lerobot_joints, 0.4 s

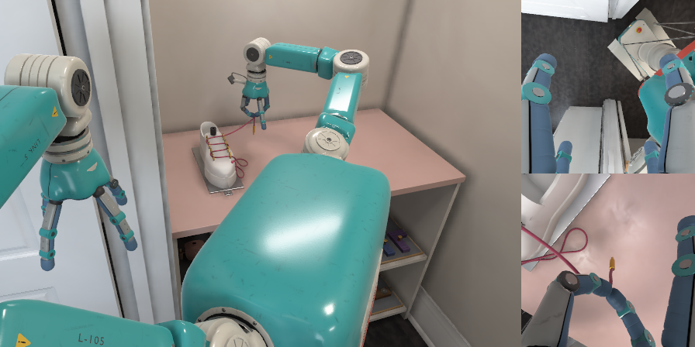R joints 107 110 -105 90 -73 87 -45, 369 -615 150, 1 0 -100, -74 -68 -1, 0, tips 0 -4 114, 87 0 116, 0 7 113, -90 0 114. L joints 149 73 -95 116 -36 96 -19, 282 191 353, -1 0 -100, 0 -100 0, 126, tips 0 73 123, 73 0 123, 0 -73 123, -73 0 123. Torso joints 321. Base. Camera -97 507 761, 30 -77 -57, -92 -39 5
{"right_j1.pos": 106.8, "right_j2.pos": 110.1, "right_j3.pos": -105.2, "right_j4.pos": 89.8, "right_j5.pos": -73.3, "right_j6.pos": 87.1, "right_j7.pos": -44.9, "right_grip.pos": 0, "right_thumb_x.pos": 0.0, "right_thumb_y.pos": -4.3, "right_thumb_z.pos": 113.6, "right_index_x.pos": 86.5, "right_index_y.pos": 0.0, "right_index_z.pos": 116.2, "right_middle_x.pos": 0.0, "right_middle_y.pos": 6.8, "right_middle_z.pos": 113.2, "right_ring_x.pos": -90.1, "right_ring_y.pos": 0.0, "right_ring_z.pos": 113.9, "left_j1.pos": 149.4, "left_j2.pos": 73.4, "left_j3.pos": -94.5, "left_j4.pos": 115.7, "left_j5.pos": -36.1, "left_j6.pos": 95.6, "left_j7.pos": -19.2, "left_grip.pos": 100, "left_thumb_x.pos": 0.0, "left_thumb_y.pos": 72.7, "left_thumb_z.pos": 123.1, "left_index_x.pos": 72.8, "left_index_y.pos": 0.0, "left_index_z.pos": 123.1, "left_middle_x.pos": 0.0, "left_middle_y.pos": -72.8, "left_middle_z.pos": 123.1, "left_ring_x.pos": -72.8, "left_ring_y.pos": 0.0, "left_ring_z.pos": 123.1, "t1.pos": 320.5, "forward.pos": 0.0, "left.pos": 0.0, "turn_left.pos": 0.0}

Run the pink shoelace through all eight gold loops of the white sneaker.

{"right_j1.pos": 101.8, "right_j2.pos": 111.7, "right_j3.pos": -107.8, "right_j4.pos": 96.3, "right_j5.pos": -74.2, "right_j6.pos": 78.4, "right_j7.pos": -42.3, "right_grip.pos": 0, "right_thumb_x.pos": 0.0, "right_thumb_y.pos": 0.9, "right_thumb_z.pos": 109.4, "right_index_x.pos": 86.4, "right_index_y.pos": 0.0, "right_index_z.pos": 116.2, "right_middle_x.pos": 0.0, "right_middle_y.pos": 0.0, "right_middle_z.pos": 109.0, "right_ring_x.pos": -89.9, "right_ring_y.pos": 0.0, "right_ring_z.pos": 113.8, "left_j1.pos": 149.4, "left_j2.pos": 73.4, "left_j3.pos": -94.5, "left_j4.pos": 115.7, "left_j5.pos": -36.1, "left_j6.pos": 95.7, "left_j7.pos": -19.2, "left_grip.pos": 100, "left_thumb_x.pos": 0.0, "left_thumb_y.pos": 72.7, "left_thumb_z.pos": 123.1, "left_index_x.pos": 72.8, "left_index_y.pos": 0.0, "left_index_z.pos": 123.1, "left_middle_x.pos": 0.0, "left_middle_y.pos": -72.8, "left_middle_z.pos": 123.1, "left_ring_x.pos": -72.8, "left_ring_y.pos": 0.0, "left_ring_z.pos": 123.1, "t1.pos": 320.5, "forward.pos": -0.2, "left.pos": 0.0, "turn_left.pos": 0.0}
